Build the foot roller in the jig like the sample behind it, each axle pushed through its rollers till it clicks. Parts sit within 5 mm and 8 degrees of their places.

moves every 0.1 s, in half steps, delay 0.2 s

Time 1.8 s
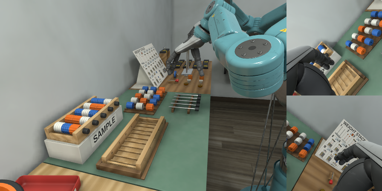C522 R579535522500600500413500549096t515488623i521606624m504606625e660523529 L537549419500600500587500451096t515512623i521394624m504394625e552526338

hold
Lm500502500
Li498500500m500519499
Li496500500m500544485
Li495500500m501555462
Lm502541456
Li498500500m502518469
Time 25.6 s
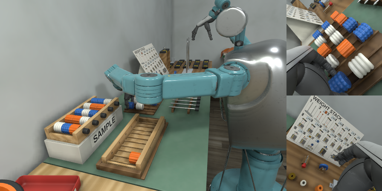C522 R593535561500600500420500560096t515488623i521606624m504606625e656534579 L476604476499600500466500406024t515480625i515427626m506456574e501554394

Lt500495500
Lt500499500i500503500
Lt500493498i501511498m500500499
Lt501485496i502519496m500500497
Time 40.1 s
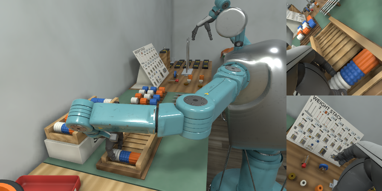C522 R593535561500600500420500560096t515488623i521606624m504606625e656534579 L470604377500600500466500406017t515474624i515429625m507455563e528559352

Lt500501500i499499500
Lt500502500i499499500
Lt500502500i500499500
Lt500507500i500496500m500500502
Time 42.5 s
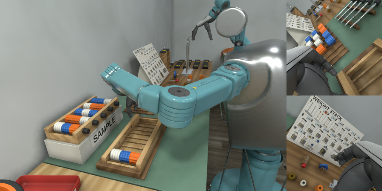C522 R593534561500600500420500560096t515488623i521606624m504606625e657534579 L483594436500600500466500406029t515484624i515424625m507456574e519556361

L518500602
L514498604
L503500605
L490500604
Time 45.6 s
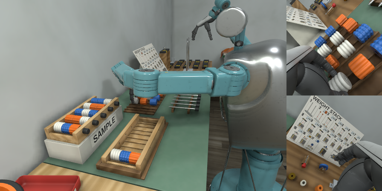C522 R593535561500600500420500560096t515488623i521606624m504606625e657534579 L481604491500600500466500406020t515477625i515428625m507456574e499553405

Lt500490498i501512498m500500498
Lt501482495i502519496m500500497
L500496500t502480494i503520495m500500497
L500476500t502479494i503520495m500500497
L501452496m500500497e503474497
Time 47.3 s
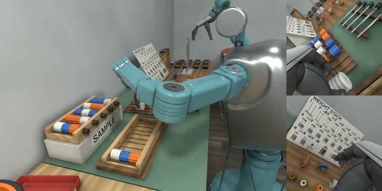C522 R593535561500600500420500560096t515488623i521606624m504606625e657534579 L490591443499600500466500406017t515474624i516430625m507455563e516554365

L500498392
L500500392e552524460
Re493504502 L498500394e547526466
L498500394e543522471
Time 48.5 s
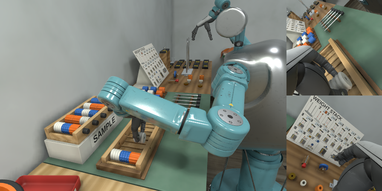C522 R593535561500600500420500560096t515488623i521606624m504606625e656535579 L491593385500600500466500406017t516474624i516430625m507455563e543565344

L500504500
L497518500
L497536500
L498542499
L501538498
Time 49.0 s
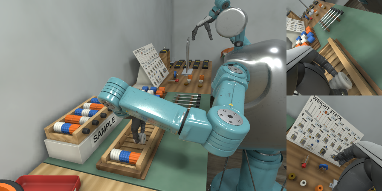C522 R593535561500600500420500560096t515488623i521606624m504606625e656535579 L491595385500600499466499406017t516474624i516430625m507455563e543565343

L504528498
L507516498
L504506498
hold
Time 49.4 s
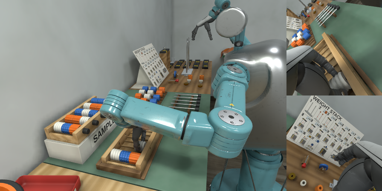C522 R593535561500600500420500560096t515488623i521606624m504606625e656535579 L491603385500600499466499406017t516474624i516430625m507455563e545566343

L501500498
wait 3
Lt501490498i500511498
Lt501500500i500501500
Lt500501500i500499500
Lt500501500i501499500
Lt500502500i501499500
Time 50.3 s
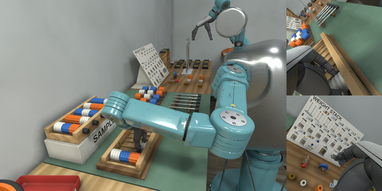C522 R593535561500600500420500560096t515488623i521606624m504606625e656535579 L492603385500600499466499406018t516475624i516428626m507455563e545566342

Lt500503500i500498500
Lt500507500i500494500m500501504
Lm500502507
Li499498500m500502507
Lt499502500m499500506
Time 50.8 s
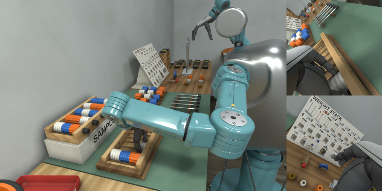C522 R593535561500600500420500560096t515488623i521606624m504606625e656535579 L492603385500600499466499406024t516479624i516425626m507456564e545566342

L500488500i499502500m499499504
L500468500m500499503
L500456518
L500456550m500500501
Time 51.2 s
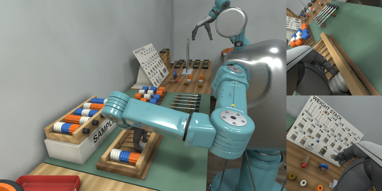C522 R593535561500600500420500560096t515488623i521606624m504606625e656535579 L492603385500600499466499406028t515483624i515423626m506457572e545566342

L502468578
L502486596
L503498605
L504502606
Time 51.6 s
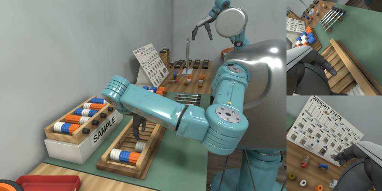C522 R593535561500600500420500560096t515488623i521606624m504606625e656535579 L492594394500600499466499406028t515483624i515423626m506457574e541564344

L503500605
L503500605
L502502606
L502502606
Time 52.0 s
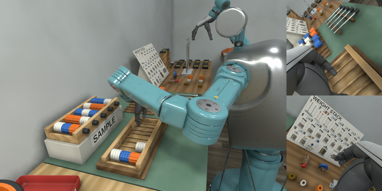C522 R593535561500600500420500560096t515488623i521606624m504606625e656535579 L492594417500600499466499406028t515483624i515423626m506457574e532560350

L503500605
L503500605e447476557
L503500605e449470567
L502498606
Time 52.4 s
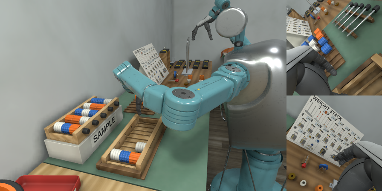C522 R593535561500600500420500560096t515488623i521606624m504606625e656535579 L493594440500600499466499406028t515483624i515423626m506457574e519556360

L502500606
L503502605
L503500599e468478578
L503500589
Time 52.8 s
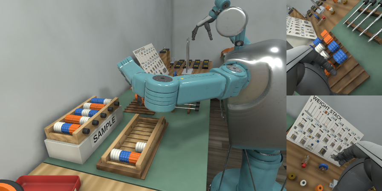C522 R593535561500600500420500560096t515488623i521606624m504606625e656534579 L493594463500600499466499406028t515483624i515423626m506457574e508550376

L502500572
L501500551
L500500528
L500500513
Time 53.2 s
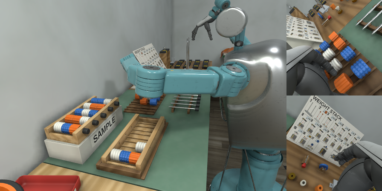C522 R593535561500600500420500560096t515488623i521606624m504606625e656535579 L494594482500600499466499406028t515483624i515423626m506457574e502547393

hold
hold
hold
hold
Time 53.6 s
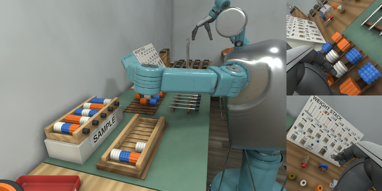C522 R593535561500600500420500560096t515488623i521606624m504606625e656535579 L494594487500600500466499406028t515483624i515423626m506457574e501547397

hold
L500500497
hold
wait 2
L502520501
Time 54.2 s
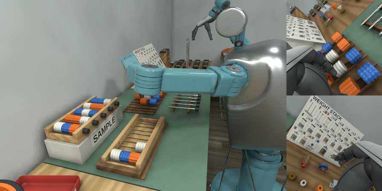C522 R593535561500600500420500560096t515488623i521606624m504606625e656535579 L494594486500600500466500406028t515483624i515423626m506457574e502547396

L502542501501500498500
L500548500
L500540500
L500524500
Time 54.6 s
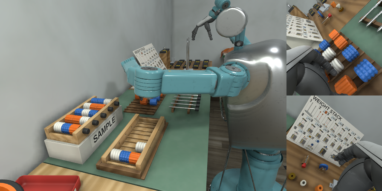C522 R593535561500600500420500560096t515488623i521606624m504606625e656535579 L494600486500600500466500406028t515483624i515423626m506457574e501549396

hold
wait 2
Lt500495500i500507500
hold
Lt500495500i500507500
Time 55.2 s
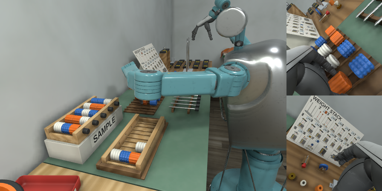C522 R593535561500600500420500560096t515488623i521606624m504606625e656535579 L494604486500600500466500406028t515483624i515423626m506457574e501551396

Lt500496500i500502499
Lt500496500
Lt500496500
Lt500497499i500507499
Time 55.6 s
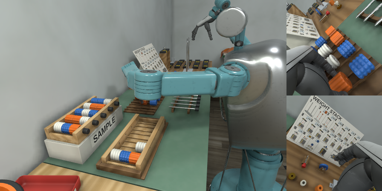C522 R593535561500600500420500560096t515488623i521606624m504606625e656535579 L494604486500600500466500406020t515478624i515428626m506457574e501551396

Lt501490497i502515497m500500498
Lt501482495i503522494m500500497
Lt501480495i503522494m500500497
L501486498m500500497
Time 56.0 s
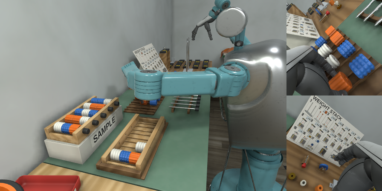C522 R593535561500600500420500560096t515488623i521606624m504606625e656535579 L494604486500600500466500406018t515476624i515430625m506457573e501551396

L501462498m500500497e503478500
L499444483t502480494m500500497
L493442452m500500497
L489458423
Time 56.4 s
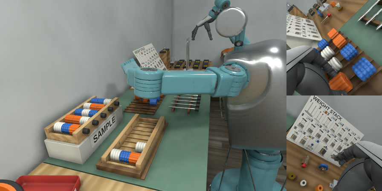C522 R593534561500600500420500560096t515488623i521606624m504606625e656535579 L494598486500600500466500406017t515476624i515431625m506457569e501549396

L488480403m500500497
L488494393
L485500391
L485500391m500499498
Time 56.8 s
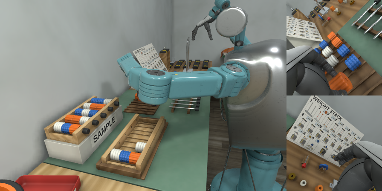C522 R593535561500600500420500560096t515488623i521606624m504606625e656535579 L492591468500600501466500406017t515475624i515431625m506456565e505549383

L485500391
L488500390
L488502390
L485500391
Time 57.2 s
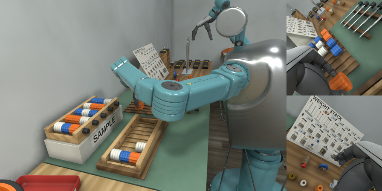C522 R593535561500600500420500560096t515488623i521606624m504606625e656535579 L489591444500600501466501406017t515475624i515431625m506456563e515553366

L485500391
L487500392
L487500392e539518470
Re493502502 L485500391e532522477
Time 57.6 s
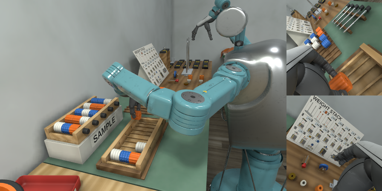C522 R593535561500600500420500560096t515488623i521606624m504606625e656535579 L486591420500600501466501406017t515475624i515431625m506455563e525557354

Re504496498 L484500392
L486502405
L491510424
L492512451
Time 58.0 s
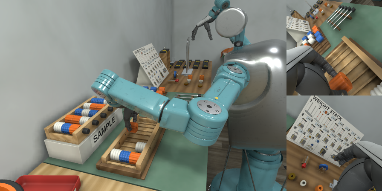C522 R593534561500600500420500560096t515488623i521606624m504606625e656535579 L484591397500600501466501406017t515475624i515431625m506455563e533561349

hold
hold
hold
L500500500
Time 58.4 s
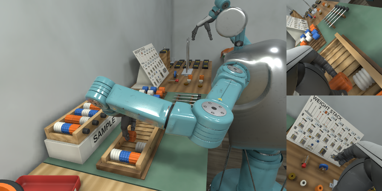C522 R593535561500600500420500560096t515488623i521606624m504606625e657534579 L482593388500600500466501406017t515475624i515431625m506455563e535562347

L500508500
L501520498
L501532498
L500538500
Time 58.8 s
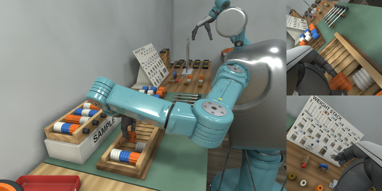C522 R593535561500600500420500560096t515488623i521606624m504606625e657534579 L482594388500600500466500406017t515475624i515431625m506455563e535562347

L500536500
L503526500
L504516498
L505510497
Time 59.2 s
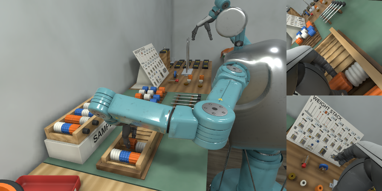C522 R593535561500600500420500560096t515488623i521606624m504606625e657534579 L483602388501600500466500406017t515475624i515431625m506455563e537562346

L505506497e507508495
Le504508498
hold
hold
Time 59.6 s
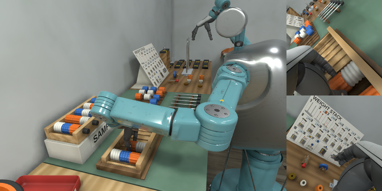C522 R593535561500600500420500560096t515488623i521606624m504606625e656534579 L484603388500600500466500406017t515475624i515431625m506455563e538563346

hold
Lt501490498i502511498
Lt501500500i500501500
Lt500501500i500499500
Lt500502500i500499500
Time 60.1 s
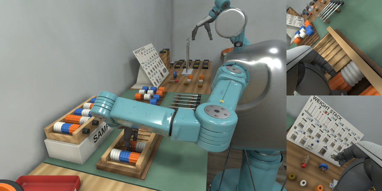C522 R593535561500600500420500560096t515488623i521606624m504606625e656535579 L484603388500600500466500406018t515476624i515430626m506455563e538564346

Lt500502500i500499500
Lt500503500i500498500
Lt500505500i500494499m500501504
Lm500500506
Li501497500m500500506
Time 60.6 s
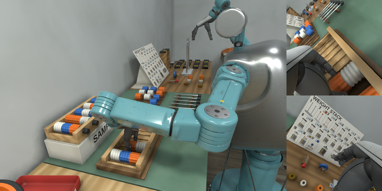C522 R593535561500600500420500560096t515488623i521606624m504606625e656535579 L484603388500600500466500406023t515479624i514427626m506456563e538564346

Lt501502500m500500506
L502488501m500501505
L502468501
L500454518m500500502
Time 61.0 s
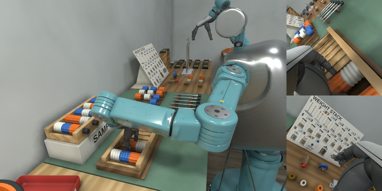C522 R593535561500600500420500560096t515488623i521606624m504606625e656535579 L484603388500600500466500406028t515483624i515423625m506456570e538564346

L503456549
L507468579
L508486596
L509498604
